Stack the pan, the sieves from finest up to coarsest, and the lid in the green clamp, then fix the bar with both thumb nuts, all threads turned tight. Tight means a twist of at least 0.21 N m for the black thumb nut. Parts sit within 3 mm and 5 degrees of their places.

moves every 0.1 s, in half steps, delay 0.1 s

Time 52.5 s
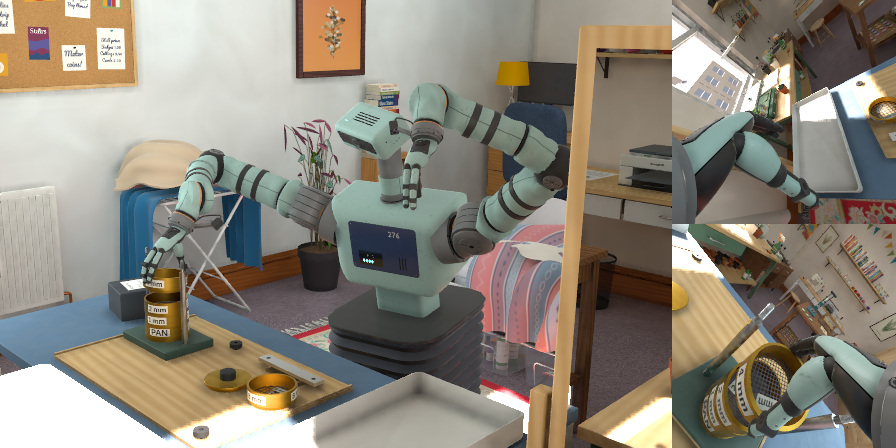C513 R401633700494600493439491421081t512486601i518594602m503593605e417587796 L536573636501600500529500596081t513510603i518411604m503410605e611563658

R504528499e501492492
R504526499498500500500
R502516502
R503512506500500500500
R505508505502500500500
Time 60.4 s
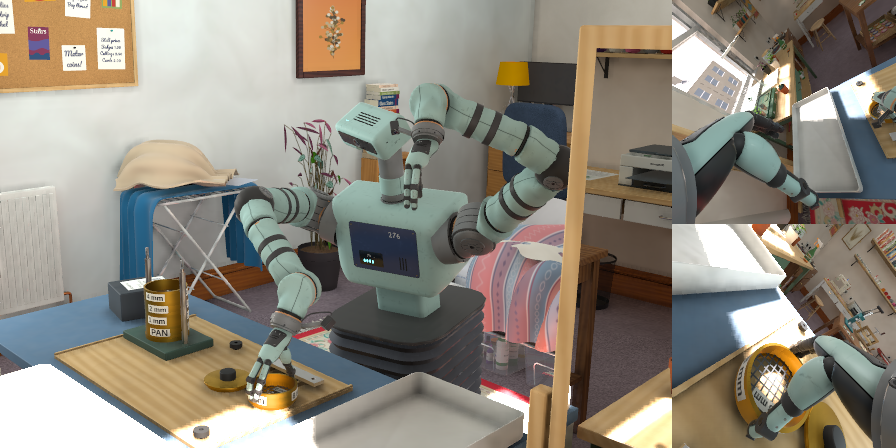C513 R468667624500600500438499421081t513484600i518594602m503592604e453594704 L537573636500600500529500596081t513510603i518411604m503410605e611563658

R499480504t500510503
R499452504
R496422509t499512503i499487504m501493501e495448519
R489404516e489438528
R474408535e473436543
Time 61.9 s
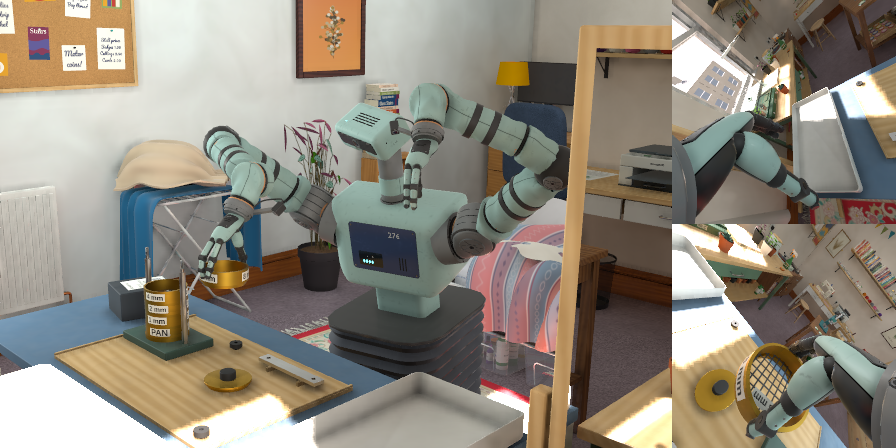C513 R440613656498600496439496421081t514485601i518594602m504592604e430565744 L536573636500600500529500596081t513510603i518411604m503410605e611563658

R443432565498502502500i498486504m501492501
R441438568
R440446572500500502500e486500570
R437458577500500502500e487508572
R431470580498500502500e485520572
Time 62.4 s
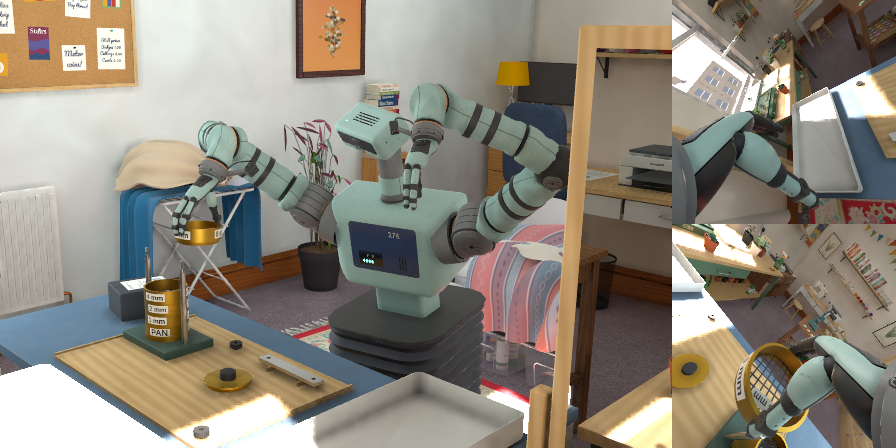C513 R424596674497600495439494421081t514485601i518593602m504592604e424565766 L536573636500600500529500596081t513510603i518411604m503410605e611563658

R428486582e482530570
R430498582498502502500t498511502
R435522577
R442548570
R460576548
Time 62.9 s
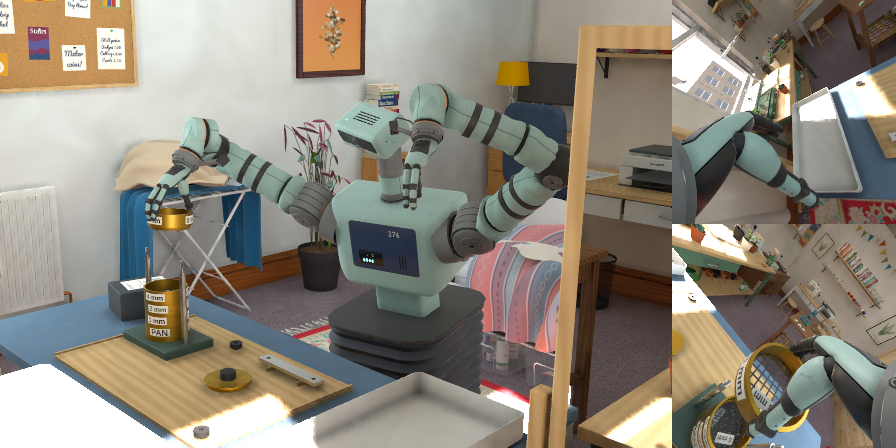C513 R405597695496600493439492421081t514486601i518594602m504592604e419575787 L536573636500600500529500596081t513510603i518411604m503410605e611563658

R480594526500500502500
R494600511
R501596504
R502576502
R502552502
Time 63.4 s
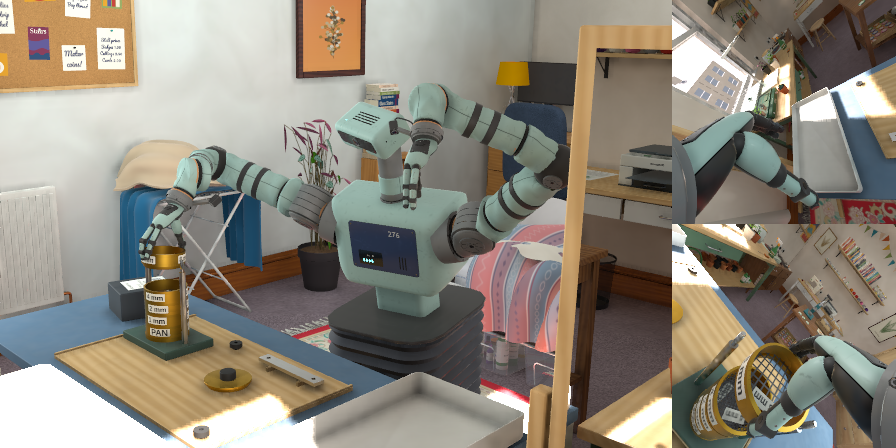C513 R401622700495600493439491421081t514486601i518594602m504592604e417585796 L536573636500600500529500596081t513510603i518411604m503410605e611563658

R502526502t497509502m501491501
R502508502
hold
hold
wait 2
R504500499
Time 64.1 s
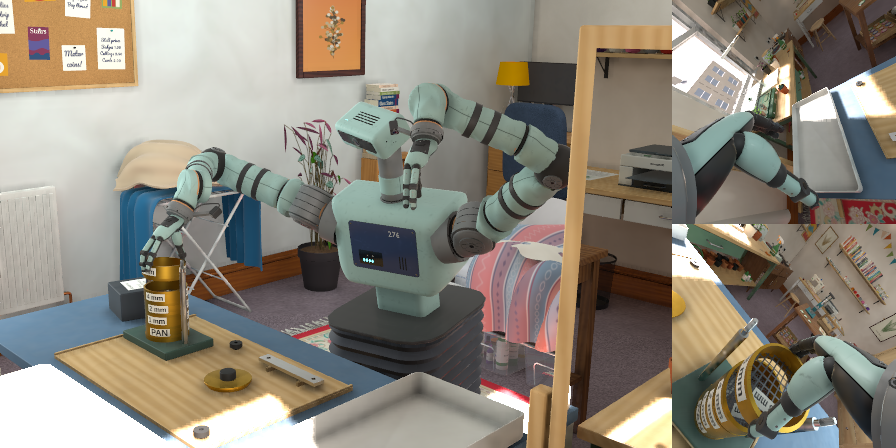C513 R401627700495600493439491421081t512485601i518593602m504592604e417586797 L536573636500600500529500596081t513510603i518411604m503410605e611563658

R506500499
hold
Rt500509503i499486505
hold
R502502500
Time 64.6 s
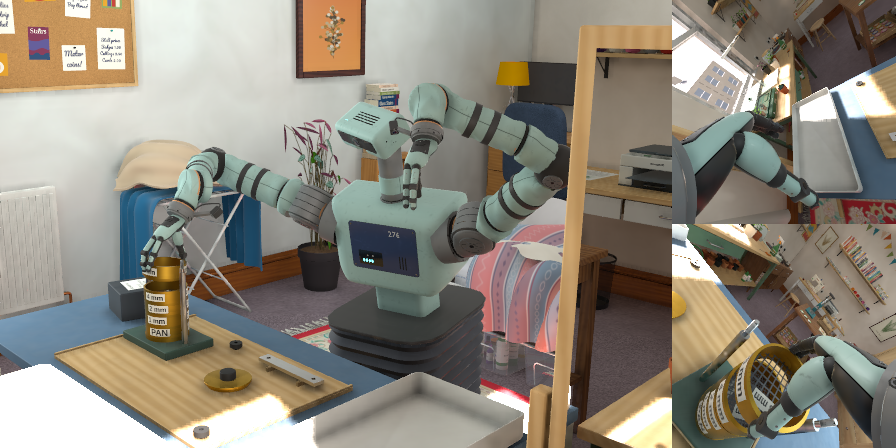C513 R401626700495600493439491421081t513484601i518594602m504592604e417586796 L536573636501600500529500596081t513510603i518411604m503410605e611563658

R502514500
R504526501
R504524501m500494501
R502518502
R503510504
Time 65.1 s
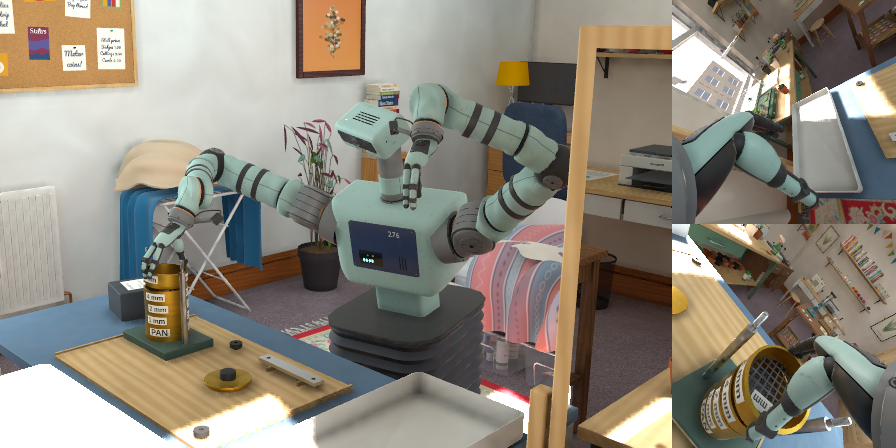C513 R401631700495600493439491421081t513483600i518593603m504591604e417586796 L536573636501600500529500596081t513510603i518411604m503410605e611563658

R505506505
R504506501507500495500
R500508498512500490500
R497508496509500492500
R500508498
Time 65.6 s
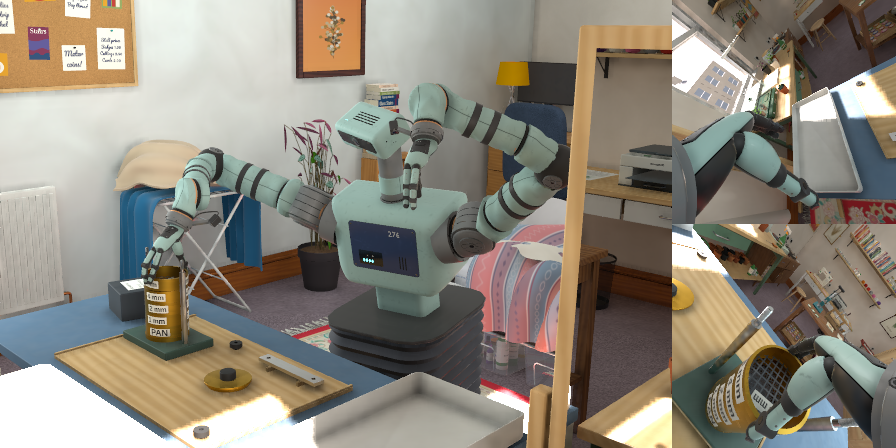C513 R401633700500600499439499421081t513483600i518593602m503591605e416586794 L536573636501600500529500596081t513510603i518411604m503410605e611563658

R502506500
hold
hold
hold
R500504500502500500500
hold
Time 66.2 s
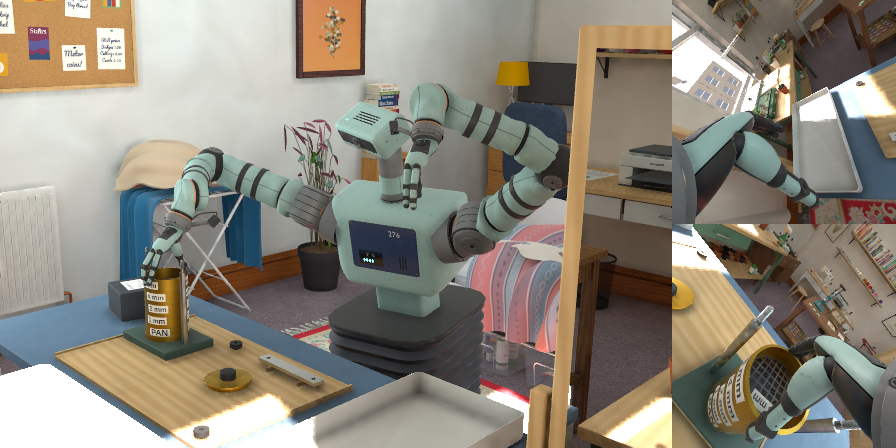C513 R401633699500600499439499421081t513483600i517593602m503591605e416586793 L536573636500600500529500596081t513510603i518411604m503410605e611563658

R498504498
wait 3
Rt500507502i499492503m501496501
Rt500501500i500499500m500499500
Rt500499500i500501500m500501500
Rt500498499i500501499m500501499
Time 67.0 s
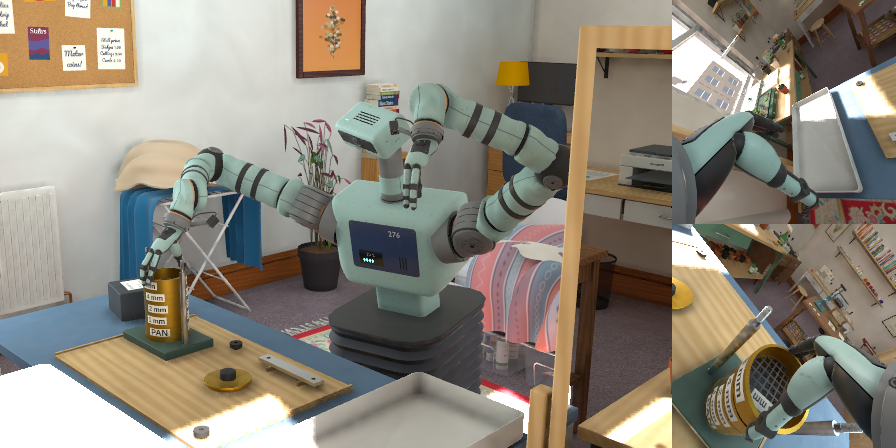C513 R401633699500600499439499421081t514483600i517594602m503591605e416585793 L536573636500600500529500596081t513510603i518411604m503410605e611563658

Rt500498499i500502499m500502499
R502498502t498498498i500504498m500503498
R502482502t499495496i500510494m500508495
R500464502t500493495i500510492m500510494
R500460502t499497497i500506494e506484497
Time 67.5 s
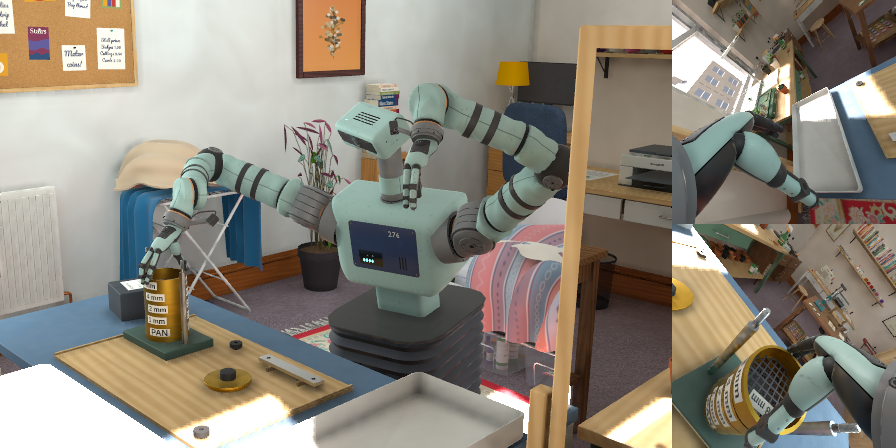C513 R401632699500600499439500421081t512478598i517598600m503595602e416585793 L536573636501600500529500596081t513510603i518411604m503410605e611563658

R502466502t500500499i500501497m500504497e505484495
R504480501i500499500
hold
hold
hold
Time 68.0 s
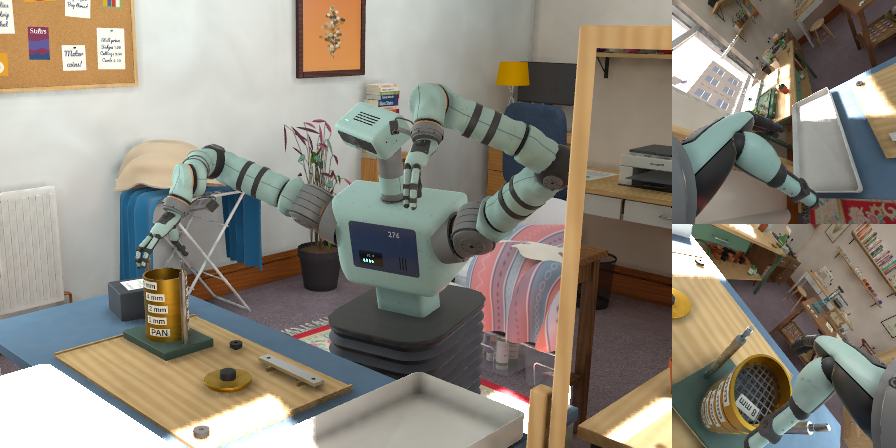C513 R401624699500600500439500421081t513475595i517603595m503603597e417583793 L536573636500600500529500596081t513510603i518411604m503410605e611563658

hold
R502480500t500502501i500497502m500497502
R504458497t500506505i500491506m500492506
R515448483t500511507i500488508m500488508
R530452466t500509505i500488507m500488506
R545486447t500507503i500486505m500487503
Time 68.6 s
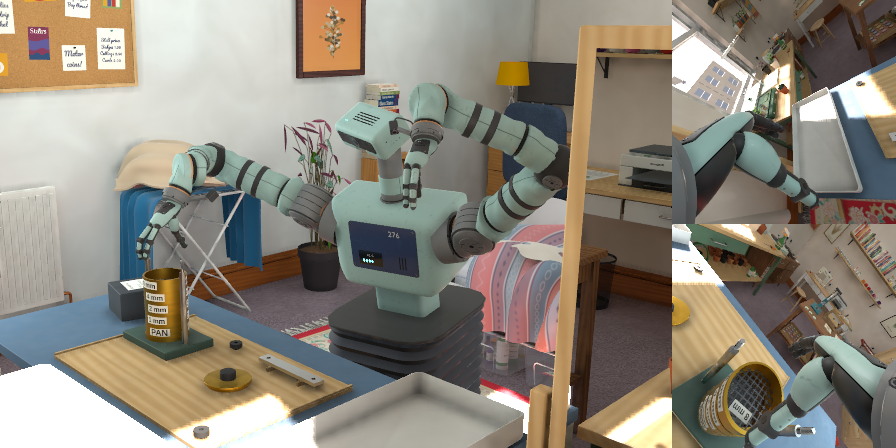C513 R402617697500600499439500421081t513481599i517596601m503596602e417581791 L536573636501600500529500596081t513510603i518411604m503410605e611563658

R551528436t500507503i500486503m500487501e504466432
R553548433m500488500
R553552435t500506502m500495500
R553554435t500510501i500497499m500495500
R553554435t500509500m500496500
